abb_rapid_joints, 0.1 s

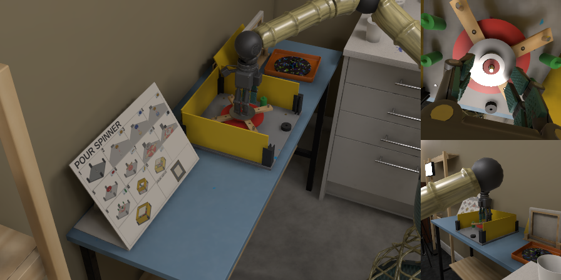R joints 117 30 68 92 -67 -82 -123, 791 -81 94, 0 0 -100, -3 -100 0, 62. Torso joints 461. Base. Camera 331 1327 1173, 30 -71 -64, -92 -38 -1
MoveAbsJ [116.9,30.3,68.1,91.8,-67.3,-82.4,-122.6], vmax, fine, tool0;
g_MoveTo 61.8;
Set_torso [460.9];
Set_base [0.0,0.0,0.0];

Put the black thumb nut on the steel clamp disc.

MoveAbsJ [118.4,33.6,68.4,98.2,-67.6,-82.3,-120.8], vmax, fine, tool0;
